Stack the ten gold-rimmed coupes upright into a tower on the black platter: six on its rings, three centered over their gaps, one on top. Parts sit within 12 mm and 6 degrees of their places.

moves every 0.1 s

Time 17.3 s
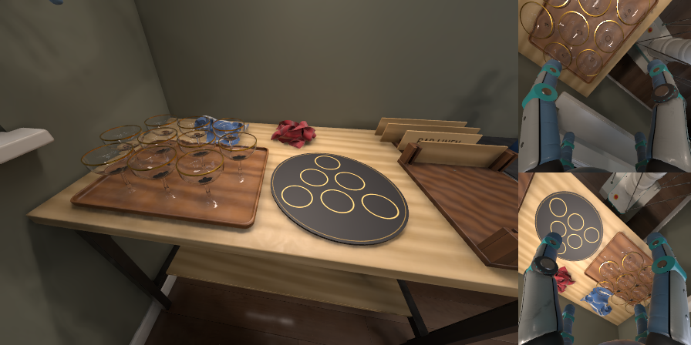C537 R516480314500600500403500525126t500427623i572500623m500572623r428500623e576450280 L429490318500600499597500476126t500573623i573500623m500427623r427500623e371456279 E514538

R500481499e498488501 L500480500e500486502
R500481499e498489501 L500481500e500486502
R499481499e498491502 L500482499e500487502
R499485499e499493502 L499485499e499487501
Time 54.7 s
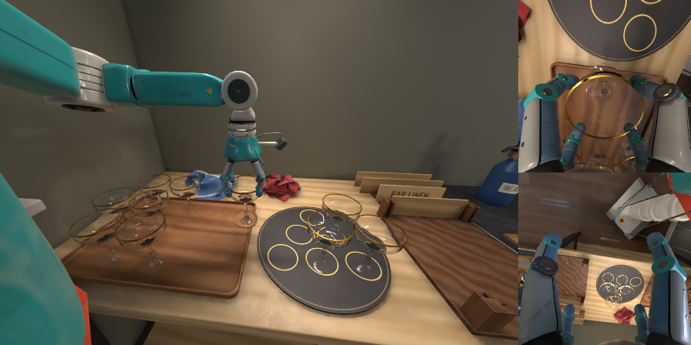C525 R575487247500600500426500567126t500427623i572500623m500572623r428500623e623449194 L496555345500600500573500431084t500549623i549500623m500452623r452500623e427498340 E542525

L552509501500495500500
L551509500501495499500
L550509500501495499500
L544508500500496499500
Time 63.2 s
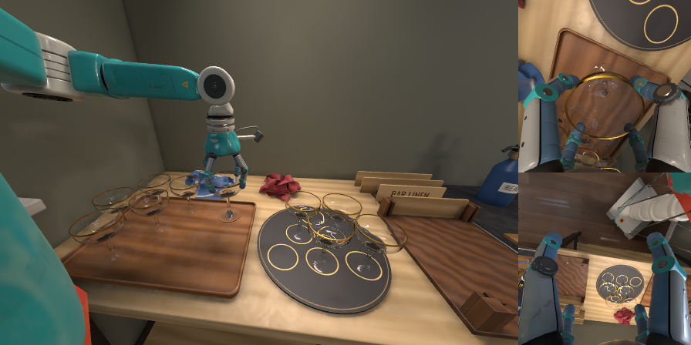C525 R575486247500600500426500567126t500427623i572500623m500572623r428500623e623449194 L486553350499600499589500455084t500549623i549500623m500452624r451500623e413492336 E542525

L547498528500493500500
L547498529501493499500
L547498529501493499500i489501500r510501500
L548498528501494499500i489501500r510501500
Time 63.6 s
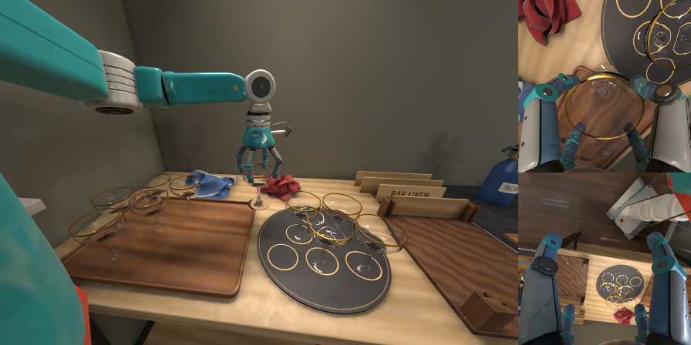C525 R575486247500600500426500567126t500427623i572500623m500572623r428500623e623449194 L504553361500600499593500463084t500549623i549500623m500452624r451500623e435498341 E542525

L549499527501493499500i489501500r510501500
L549500526501493500500i489502499r510502499
L549501523500493499500i489502499r510502499
L546503518501494499500i489502499r510502499
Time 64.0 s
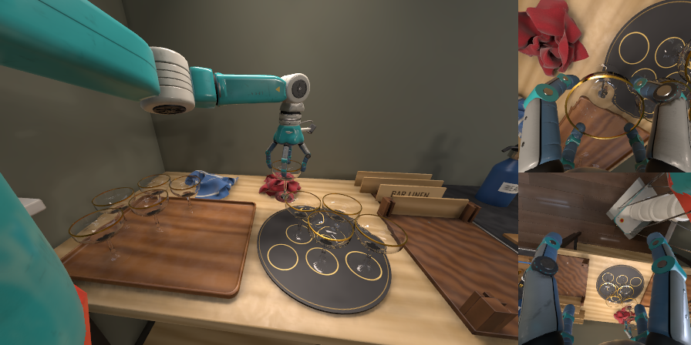C525 R575486247500600500426500567126t500427623i572500623m500572623r428500623e623449194 L529555373500600499597500474084t500549623i549500624m500452624r451500623e461498341 E542525

L543504513501494499500i489502499r510502499
L540506504501494499500i489502500r510502500
L538512490501494499500i489502500r510502500
L530515478501494500500i489502499r510502500
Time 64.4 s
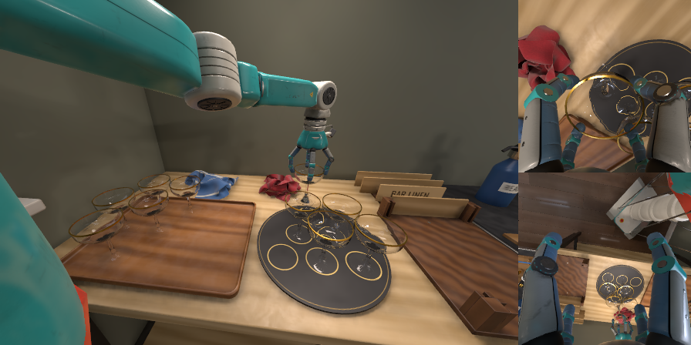C525 R575486247500600500426500567126t500427623i572500623m500572623r428500623e623449194 L546559372500600499598500482084t500549623i549500624m500452624r451500624e485495333 E542525

L515513473501495500500i489502499r510502500
L503508478501497500500i489502499r510502500
L497503489i489502499r510502499
L499499497i489502499r510502499
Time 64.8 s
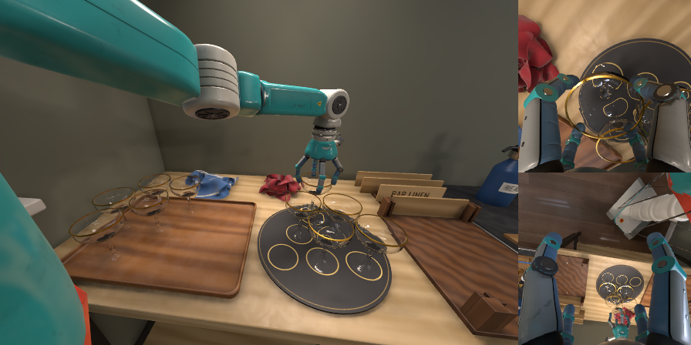C525 R575486247500600500426500567126t500427623i572500623m500572623r428500623e623449194 L548563365499600500599501486084t500549623i549500623m500452624r451500624e485499332 E542525

Li489502499r510502499
L500498499500500499500i489502499r510502499
Li489502500r510503500
Li489503500r510503500
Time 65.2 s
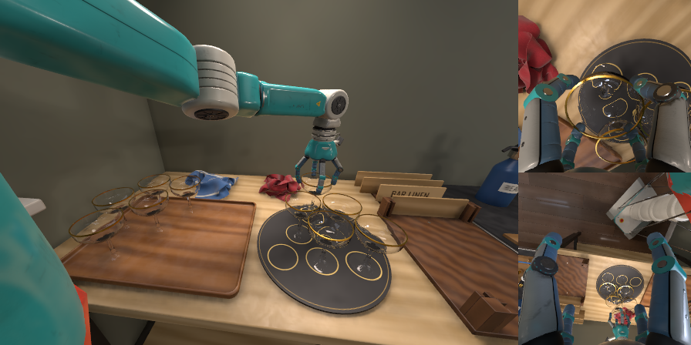C525 R575486247500600500426500567126t500427623i572500623m500572623r428500623e623449194 L548563365500600500599500486084t500549623i549500624m500452624r451500623e484499332 E542525

L500499498i489503500r510503500
L500504497i489503499r510503499
L499507497i488503499m501509499r510503499
L498507498i488503499r510503500
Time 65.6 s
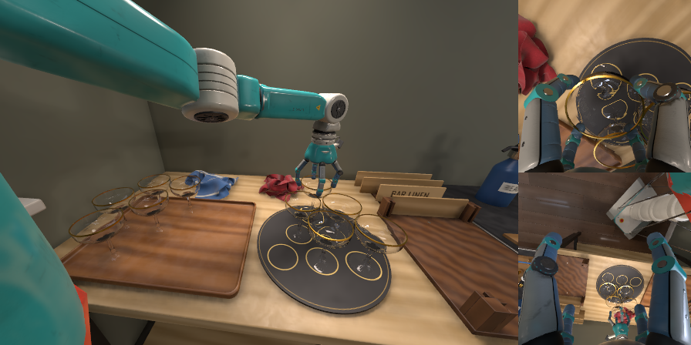C525 R575486247500600500426500567126t500427623i572500623m500572623r428500623e623449194 L548565364500600500599500486084t500549623i549500624m500452624r451500623e484500332 E542525

L499506498i489503499m501509499r510503499
L500505499499500500500i489503499r510503500
L500502499i489503499m501509500r510503500
Lt500493500i489503500m501509500r510503500
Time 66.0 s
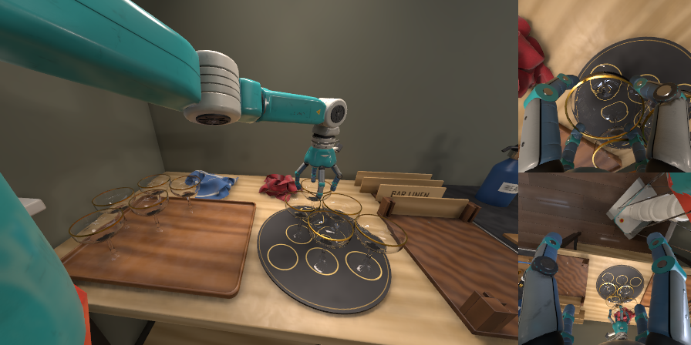C525 R575486247500600500426500567126t500427623i572500623m500572623r428500623e623449194 L548568364500600499599500486084t500549623i549500623m500452623r451500624e485501331 E542525

Li489503500m501509500r510503500
Li489503500m501509500r510503500
Li488503499r510503499
L499499500t500496500i494502500m500505500r505502500
Lt500499500i499500500m500501500r501500500
L499499499t500501500i501500500m500499500r499500500
Lt500503500i503500500m500497500r497500500
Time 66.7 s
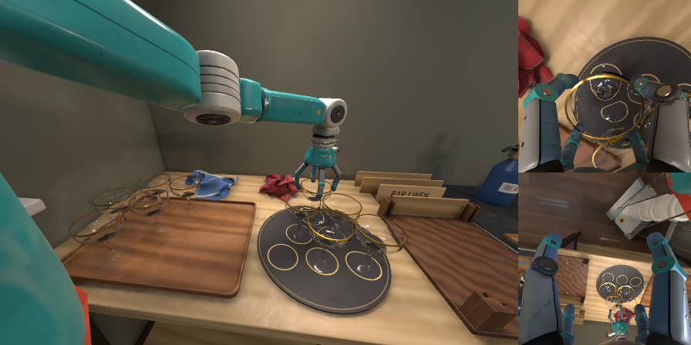C524 R575486247500600500426500567126t500427623i572500623m500572623r428500623e623449194 L548568364500600499599500486087t500550623i550500624m500450623r450500624e485501331 E542525

Lt500504500i504500500m500496500r496500500
Lt500506500i505500500m500494500r495500500
hold
Lr497500500
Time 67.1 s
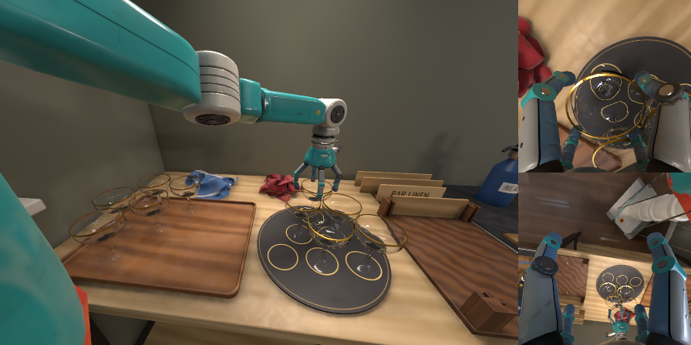C525 R575486247500600500426500567126t500427623i572500623m500572623r428500623e623449194 L548568364500600499599500486097t500556623i555500624m500445624r446500624e485501331 E542525

hold
hold
L499495499
L499490499t500499500
L499483499
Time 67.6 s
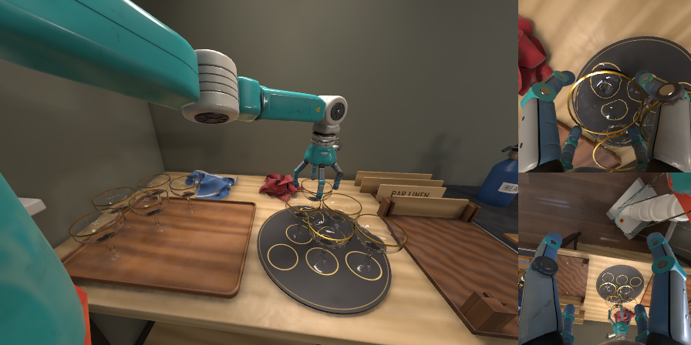C525 R575486247500600500426500567126t500427623i572500623m500572623r428500623e623449194 L548566364500600499599500486099t500557623i555500624m500444624r444500624e484500331 E542525

L498476499
L488472500500498500500
L470472501501494500500e464500518
L454478502500492500500
